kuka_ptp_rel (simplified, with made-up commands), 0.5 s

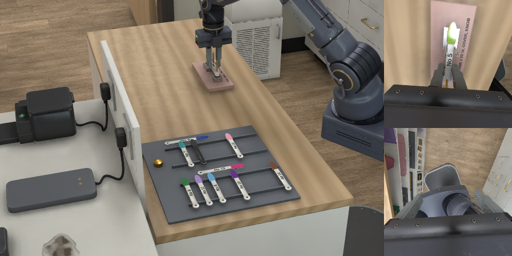R joints -30 -13 4 114 -16 90 53, 252 -170 281, 0 0 -100, -31 -95 0, 110. L joints -6 45 -6 76 -18 61 -22, 566 205 64, -1 0 -100, -54 -84 1, 18. Torso joints 495. Base. Camera -666 1672 1000, 57 -63 -53, -75 -66 -2

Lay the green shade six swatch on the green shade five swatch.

L: PTP_REL {A1 2.57, A2 -10.68, A3 -0.34, A4 5.22, A5 -0.09, A6 4.11, A7 -4.78}
